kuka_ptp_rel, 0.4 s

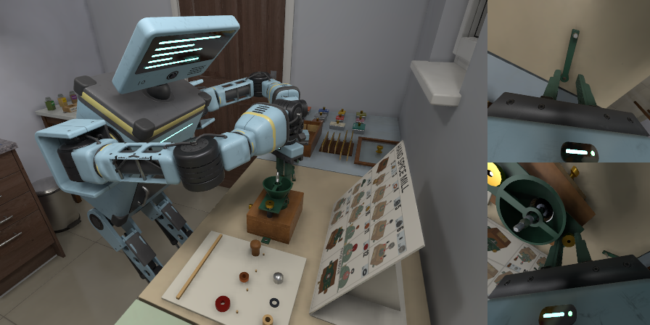R joints 125 0 -85 74 94 -96 -162, 508 70 128, 1 1 -100, -84 54 0, 23. L joints 134 62 -107 112 94 -83 -21, 472 320 59, 0 0 -100, -94 -34 0, 30. Torso joints 374. Base. Camera 704 -645 577, -37 80 -48, 91 41 -3

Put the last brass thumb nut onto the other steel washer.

R: PTP_REL {A1 -0.07, A2 -0.30, A3 -0.15, A4 -0.39, A5 0.03, A6 -0.35, A7 5.63}
R: GRIP(14.4)
